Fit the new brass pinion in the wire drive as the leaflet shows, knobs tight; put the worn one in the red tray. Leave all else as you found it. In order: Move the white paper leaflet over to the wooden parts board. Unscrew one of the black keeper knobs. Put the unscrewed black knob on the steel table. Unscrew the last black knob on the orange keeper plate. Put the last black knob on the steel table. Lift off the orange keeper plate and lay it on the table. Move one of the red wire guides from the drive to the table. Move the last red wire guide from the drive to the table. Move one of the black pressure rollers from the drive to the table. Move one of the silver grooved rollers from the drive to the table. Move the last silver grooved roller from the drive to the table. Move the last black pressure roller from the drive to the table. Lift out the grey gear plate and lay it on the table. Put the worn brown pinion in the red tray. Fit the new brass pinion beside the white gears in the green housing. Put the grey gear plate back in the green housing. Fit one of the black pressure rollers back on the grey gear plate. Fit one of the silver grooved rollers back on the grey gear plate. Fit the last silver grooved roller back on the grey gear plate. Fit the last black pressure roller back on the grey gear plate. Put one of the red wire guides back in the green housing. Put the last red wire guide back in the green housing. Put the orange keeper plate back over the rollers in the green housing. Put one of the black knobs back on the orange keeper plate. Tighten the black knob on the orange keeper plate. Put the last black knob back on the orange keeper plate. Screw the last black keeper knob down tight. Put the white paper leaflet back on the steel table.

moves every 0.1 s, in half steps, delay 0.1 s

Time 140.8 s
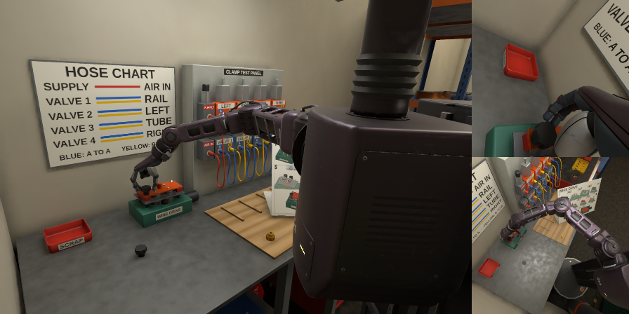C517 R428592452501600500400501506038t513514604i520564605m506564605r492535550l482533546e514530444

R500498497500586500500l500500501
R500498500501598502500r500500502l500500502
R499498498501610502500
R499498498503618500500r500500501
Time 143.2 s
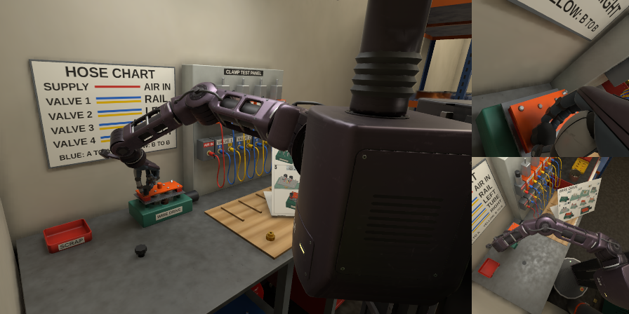C517 R428592452501600500528500596027t513519605i520558606m505558606r492534555l482533550e481518422

R502500496500396500500t500513497i499493498r500500497e595524581
R502498496498388501500m500492497l501500498e602538576
R500498497498384501500r500500498l501500498
R500498497500384503500r500500498e591532549
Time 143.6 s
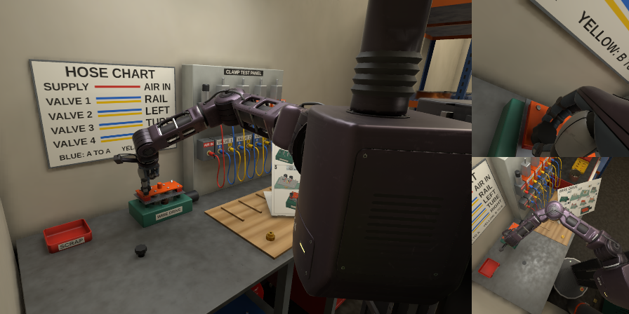C517 R428592452501600500461501592025t514521604i520558605m506558605r492534553l483533547e498521436

R502498496500386503500r500500498l500500498
R503498498500398503500
R502498496500410500500r500500498l500500498
R502498496500418500500
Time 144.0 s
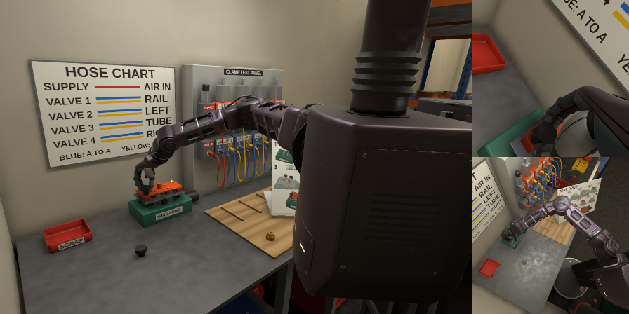C517 R428592452501600500409501542025t513521604i520558605m506558605r492534551l483533545e513525443

R500498497500422500500r499500498l500501498
R502498499498424501500
R500498497498422501500
R502498499500410500500m499493498r500501499l500501499e457544482
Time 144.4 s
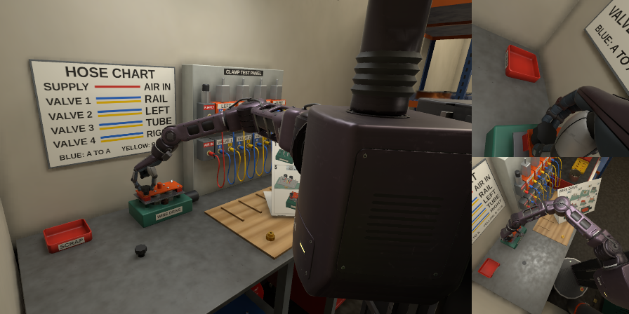C517 R428592452501600500400501497025t513520605i520558605m506558605r492534549l482534544e514527443

R500498497501406502500
R502498496500430503500
hold
R502498496500492500500
